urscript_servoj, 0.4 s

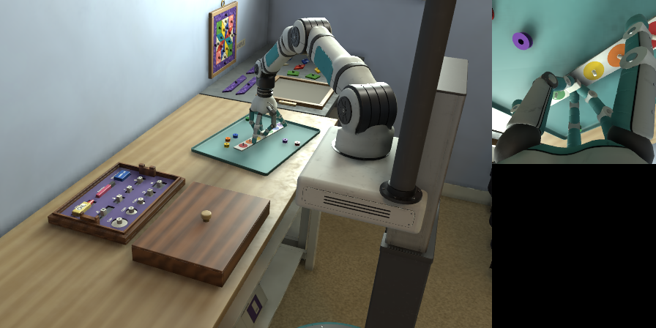R joints 51 70 57 0 54 -35, 500 -537 25, 0 0 -100, 96 -27 0, 9, tips 0 -13 146, 101 -33 139, 6 11 146, -7 11 146, -102 -33 138. Torso joints 733. Base. Camera -75 1198 866, 30 -83 -48, -93 -36 4
servoj([0.8829, 1.2159, 0.9896, -0.0037, 0.9375, -0.6024])
rq_move(240)
set_thumb([0.000, -0.013, 0.146])
set_index([0.101, -0.033, 0.139])
set_middle([0.006, 0.011, 0.146])
set_ring([-0.007, 0.011, 0.146])
set_little([-0.102, -0.033, 0.138])
set_torso([0.733])
set_base([0.000, 0.000, 0.0000])

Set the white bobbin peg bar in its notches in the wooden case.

servoj([0.8739, 1.1902, 1.0213, -0.0038, 0.9313, -0.5934])
rq_move(243)
set_thumb([0.000, 0.013, 0.127])
set_index([0.093, -0.030, 0.144])
set_middle([-0.006, -0.010, 0.130])
set_ring([0.005, -0.009, 0.131])
set_little([-0.094, -0.030, 0.143])
set_base([0.000, 0.000, -0.0001])
